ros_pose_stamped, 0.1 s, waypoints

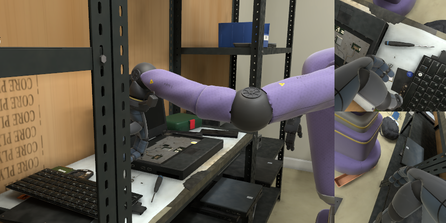R 282 -396 669, -11 -36 -93, 29 88 -38, 83, tips 17 -11 104, 26 92 107, 7 92 107. L 598 511 836, 34 67 -66, 10 67 73, 41, tips 17 -12 106, 26 -69 106, 7 -69 106. Camera 118 1137 1100, 48 -86 -20, -87 -49 0
right_pose: {position: {x: 0.2819, y: -0.3963, z: 0.6691}, orientation: {x: -0.152, y: -0.970, z: 0.190, w: 0.025}}
right_gripper: {position: 0.0826}
right_thumb: {thumb_x: 0.0167, thumb_y: -0.0109, thumb_z: 0.1042}
right_index: {index_x: 0.0263, index_y: 0.0918, index_z: 0.1066}
right_middle: {middle_x: 0.0072, middle_y: 0.0918, middle_z: 0.1066}
left_pose: {position: {x: 0.5977, y: 0.5115, z: 0.8360}, orientation: {x: 0.116, y: 0.904, z: 0.386, w: 0.140}}
left_gripper: {position: 0.0407}
left_thumb: {thumb_x: 0.0167, thumb_y: -0.0123, thumb_z: 0.1058}
left_index: {index_x: 0.0263, index_y: -0.0686, index_z: 0.1065}
left_middle: {middle_x: 0.0072, middle_y: -0.0686, middle_z: 0.1065}

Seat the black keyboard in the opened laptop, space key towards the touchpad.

right_pose: {position: {x: 0.2812, y: -0.3972, z: 0.6266}, orientation: {x: -0.152, y: -0.969, z: 0.193, w: 0.025}}
right_thumb: {thumb_x: 0.0167, thumb_y: -0.0108, thumb_z: 0.1042}
left_pose: {position: {x: 0.5971, y: 0.5111, z: 0.8363}, orientation: {x: 0.113, y: 0.904, z: 0.386, w: 0.145}}
left_gripper: {position: 0.0414}
left_thumb: {thumb_x: 0.0165, thumb_y: -0.0120, thumb_z: 0.1058}
left_index: {index_x: 0.0263, index_y: -0.0688, index_z: 0.1063}
left_middle: {middle_x: 0.0072, middle_y: -0.0685, middle_z: 0.1064}
